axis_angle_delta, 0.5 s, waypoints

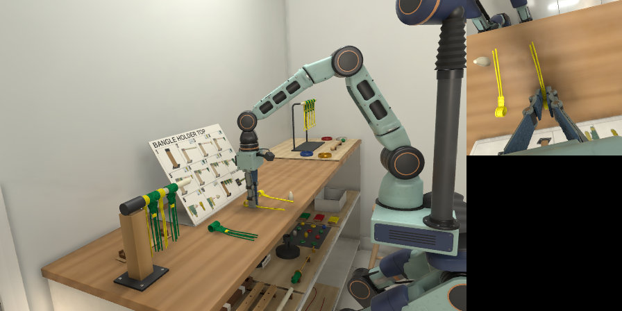R 476 188 22, -1 0 -100, -6 100 0, 11. Base. Camera -22 1160 423, 49 -85 -21, -87 -49 -8

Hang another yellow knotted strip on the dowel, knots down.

position: 0.2 0.7 5.2; rotation: 0.04 -1.00 0.00 7.4; gripper: 0.0
base: 0.0 0.0 0.0
